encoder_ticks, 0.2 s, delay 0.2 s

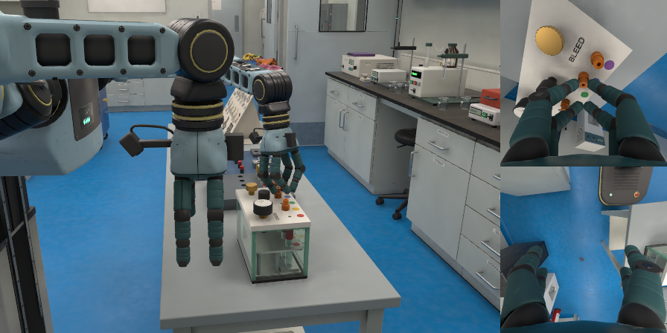R joints 23 109 -15 124 -71 88 117, 350 -383 279, 0 0 -100, 0 100 0, 112, tips 19 -66 131, 19 66 131, -19 66 131, -19 -66 131. L joints 89 29 -95 92 87 -72 -80, 515 48 165, 12 -17 -98, 80 60 -1, 10, tips 18 12 131, 19 -13 132, -19 -8 129, -19 8 129. Torso joints 730. Base. Camera 375 -918 540, 6 95 -32, 100 -7 0
2306,3285,1878,3456,1243,3044,3382,112,19,-66,131,19,66,131,-19,66,131,-19,-66,131,3065,2374,962,3090,3043,1225,1138,10,18,12,131,19,-13,132,-19,-8,129,-19,8,129,730,0,0,2048

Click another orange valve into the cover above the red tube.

2305,3284,1879,3455,1242,3044,3382,112,19,-66,131,19,66,131,-19,66,131,-19,-66,131,3065,2374,962,3089,3043,1224,1138,21,18,19,131,19,-18,131,-19,-17,130,-19,18,130,730,0,0,2048
